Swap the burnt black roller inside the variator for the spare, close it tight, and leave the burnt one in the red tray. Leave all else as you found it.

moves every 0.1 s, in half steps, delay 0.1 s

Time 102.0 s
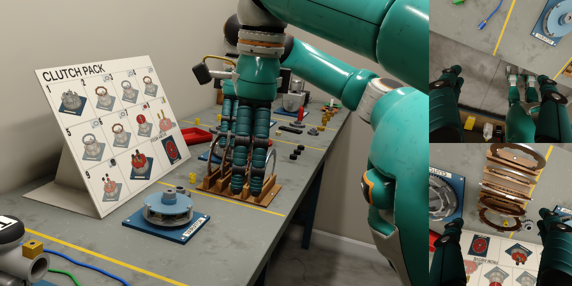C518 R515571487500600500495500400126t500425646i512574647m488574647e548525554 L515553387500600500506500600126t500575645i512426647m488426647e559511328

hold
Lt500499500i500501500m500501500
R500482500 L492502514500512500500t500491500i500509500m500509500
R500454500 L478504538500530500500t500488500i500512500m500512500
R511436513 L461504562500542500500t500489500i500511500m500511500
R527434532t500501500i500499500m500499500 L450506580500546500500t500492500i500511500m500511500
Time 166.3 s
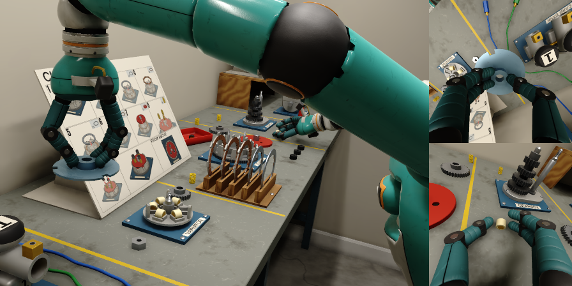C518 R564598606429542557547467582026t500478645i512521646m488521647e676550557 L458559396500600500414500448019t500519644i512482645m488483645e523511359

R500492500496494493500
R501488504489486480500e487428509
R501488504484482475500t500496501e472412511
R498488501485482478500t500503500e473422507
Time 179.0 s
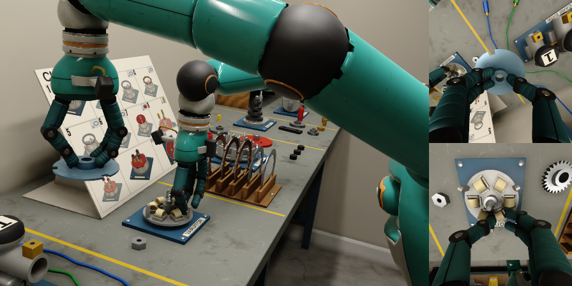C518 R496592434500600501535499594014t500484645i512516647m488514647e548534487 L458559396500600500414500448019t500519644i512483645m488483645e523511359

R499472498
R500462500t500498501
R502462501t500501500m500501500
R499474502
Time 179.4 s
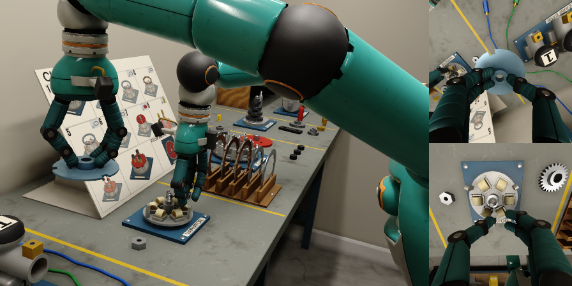C518 R496586433500600501535500594017t500481646i512516647m488514647e549530486 L458559396500600500414500448019t500519644i512483645m488483645e523511359

Rt500502499
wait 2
Ri500500499
hold
R502500499
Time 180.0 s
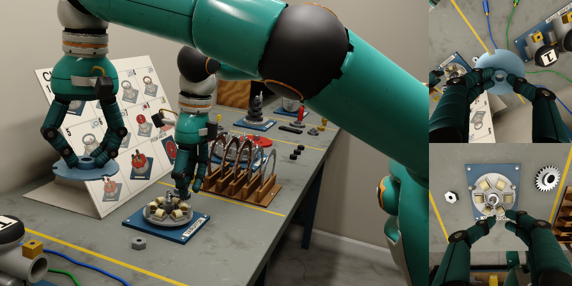C518 R496584433500600501535499594015t500483645i512516646m488515647e549530486 L458559396500600500414500448019t500519644i512483645m488483645e523511359

hold
hold
R501472504t500498500i500502500m500503500
R504442507
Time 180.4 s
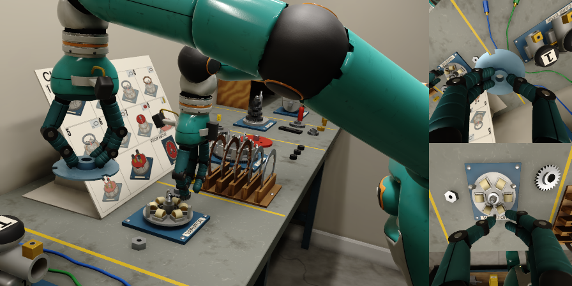C518 R496582434500600501534499594016t500483645i512516646m488516647e549529486 L458559396500600500414500448019t500519644i512483645m488483645e523511359

R507422512t500498500e514454504
R510414519 L503498503
R515418537 L516500519500496500500
R525434556 L529500539500492500500
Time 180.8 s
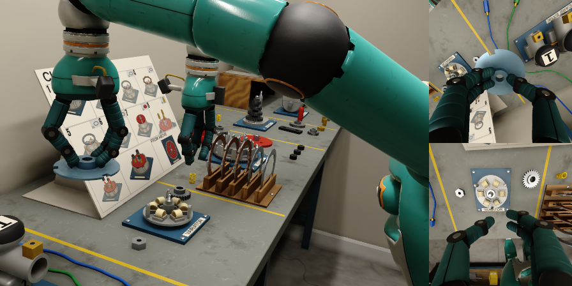C518 R498564438500600501535499594020t500481645i512518646m488518647e552519489 L459560397500600500415500447019t500519644i512483645m488483645e523510358

R534456575 L544496559500492500500
R538478584498500499500 L554496570500492500500
R541492589e524488606 L557498575500490500500
R541498589e531486597 L557500575500488500500
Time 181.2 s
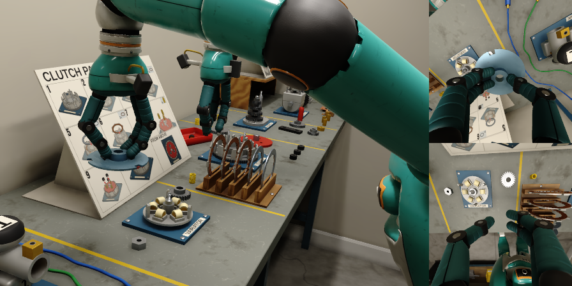C518 R506558456499600500535500594020t500481645i512518646m488518647e556514511 L470559411500600500419500442019t500519644i512483645m488483645e524508359

R539500587e541480589 L557502573500488500500
R539500587e545480582 L556508570500488500500
R541500589 L551528565501488498500
R541500589 L542552554501490498500
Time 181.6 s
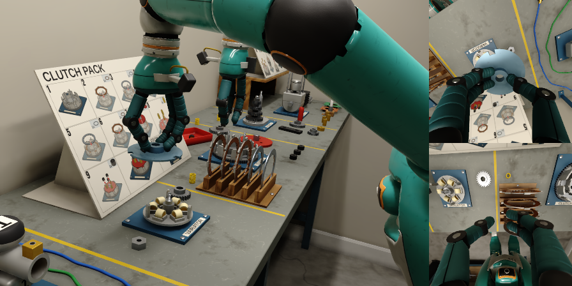C518 R515557475499600500535500594020t500481645i512518646m488518647e566511530 L483562427500600500425500434019t500519644i512483645m488483645e524505364

R540502585 L526572536500490500500e490510514
R536500578 L515580521502490501500i500526487m500525488e490514508
R527500561 L508568510502490501500
R518500540 L505550505500492500500
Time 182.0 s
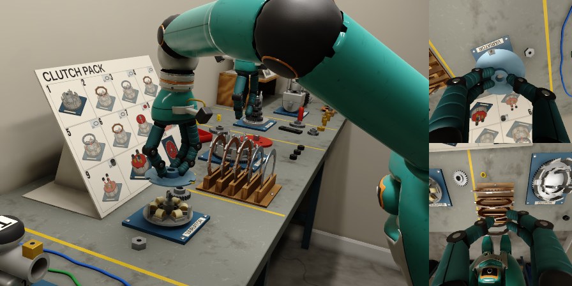C518 R523558492499600500534500594020t500481645i512518646m488518647e576513544 L487579432500600500430500429019t500519644i512483645m488483645e522508366

R508500519 L501526502
R503500505
hold
hold
hold
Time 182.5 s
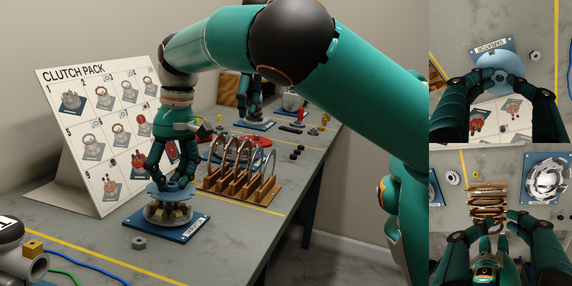C518 R524558495500600500534500594020t500481645i512518646m488518647e578513546 L487582433500600500431500428019t500519644i512483645m488483645e521509367

hold
L497506510500498500500
L495514519
L496520515
L497522505
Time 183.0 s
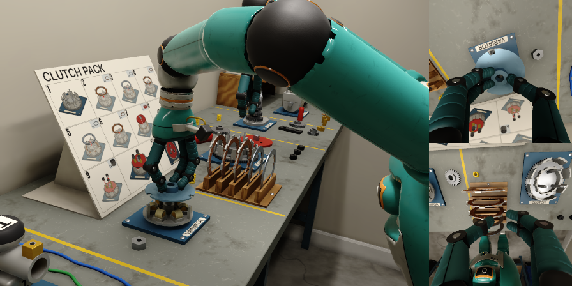C518 R524558495500600500535500594020t500481645i512518646m488518647e578513546 L487584435500600500431500427019t500519644i512483645m488483645e520510370

L500520500
L500516500
L500514500
L500512500
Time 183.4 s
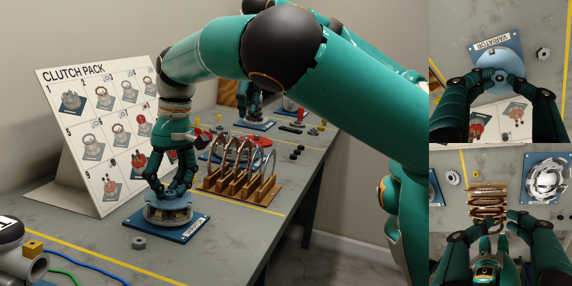C518 R524558495500600500535500594020t500481645i512518646m488518647e578513546 L486589436500600500431500427019t500519644i512483645m488483645e519512370

L500508500
hold
L500498500
hold
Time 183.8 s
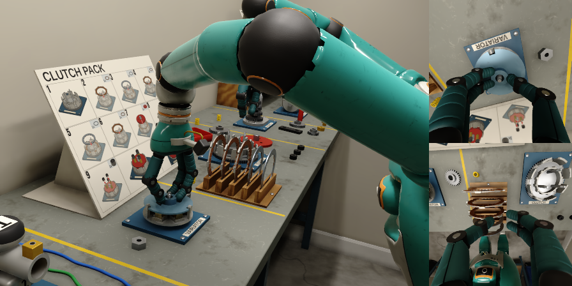C518 R524558495500600500535500594020t500481645i512518646m488518647e578513546 L487590436500600500431500427019t500519644i512483645m488483645e519512370

Lt500476489i500520491m500519492
Lt500492497i500507498m500507498
L500500500t500501500i500499500m500499500
Lt500502500i500498500m500498500
Lt500503500i500497500m500497500
Lt500503500i500496500m500496500
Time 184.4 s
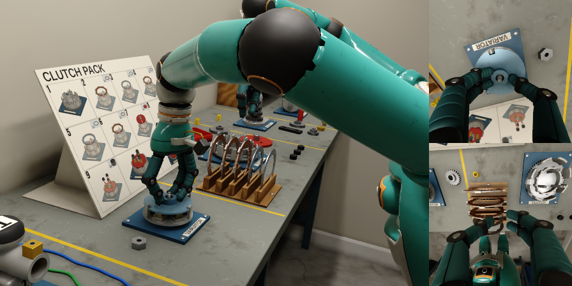C518 R524558495500600500535500594020t500481645i512518646m488518647e578513546 L487590436500600500431500427025t500522644i512480645m488480645e519512370

Lt500506501i500493501m500493501
L500500500t500507501
Lt500508501i500495501m500495501
Lt500507501i500496501
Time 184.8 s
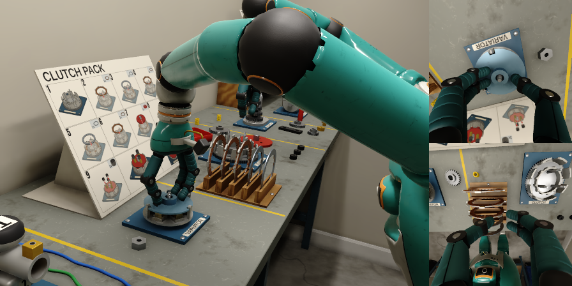C518 R524558495500600500535500594020t500481645i512518646m488518647e578513546 L486590436500600500431500427037t500529645i512474646m488474646e519512370

L500496500i500496501
L498470493
L494446484500498500500t500498500i500499500
L482458452500486500500t500497500
